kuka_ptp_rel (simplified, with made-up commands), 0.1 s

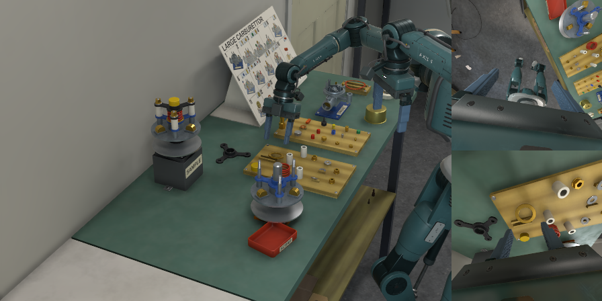R joints 66 81 -78 104 -89 60 -23, 442 -386 85, 24 23 -94, -69 72 0, 58. L joints 133 32 -95 107 130 -97 76, 340 93 393, 0 0 -100, 0 -100 0, 110. Torso joints 431. Base. Camera 1136 1393 1198, -24 -82 -52, -96 29 -2

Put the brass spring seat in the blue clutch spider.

R: PTP_REL {A1 -0.42, A2 -0.17, A3 -0.21, A4 -0.22, A5 -0.20, A6 -0.57, A7 -0.09}
